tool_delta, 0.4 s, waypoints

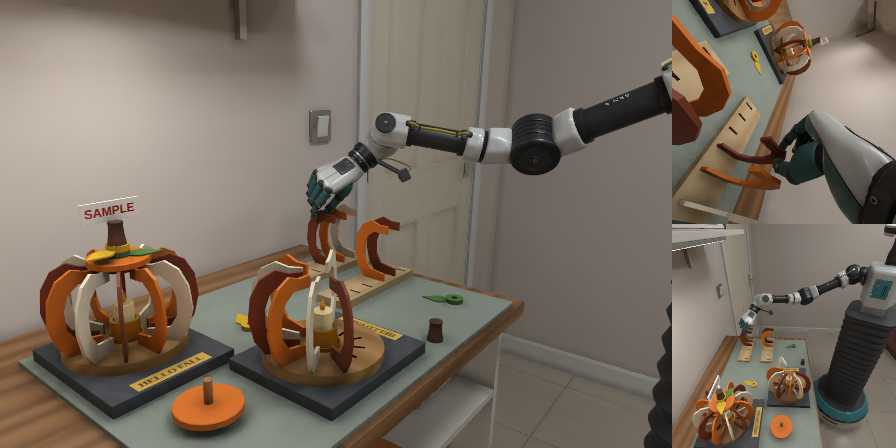R -35 279 1159, -44 86 26, -65 -10 -75, 6, tips 15 32 124, 15 62 125, 6 43 74, -10 40 66, -21 39 60. Base. Camera 422, 0 25 97, 100 -1 0

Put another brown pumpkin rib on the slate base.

R500500500500500500494t500503500i501495500m500500500r500500500l500500500 B500500500
